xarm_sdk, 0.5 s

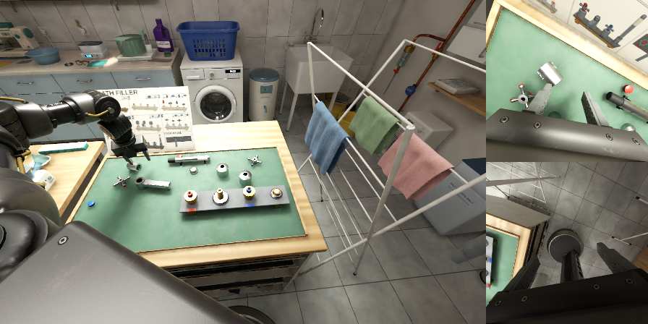R 340 -299 326, 0 0 -100, -42 -91 0, 110. L 451 669 82, 14 15 -98, 71 -70 0, 58. Base. Camera 123 34 652, 63 29 -72, 42 -91 0
right.set_servo_cartesian([340.2, -299.4, 326.0, 179.9, 0.2, -25.1])
right.set_gripper_position(850)
left.set_servo_cartesian([450.9, 669.1, 81.5, -180.0, -11.9, 45.6])
left.set_gripper_position(450)
base.move(0.0, 0.0, 0.0)

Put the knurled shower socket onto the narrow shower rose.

left.set_servo_cartesian([450.0, 673.2, 76.0, -180.1, -20.9, 65.5])
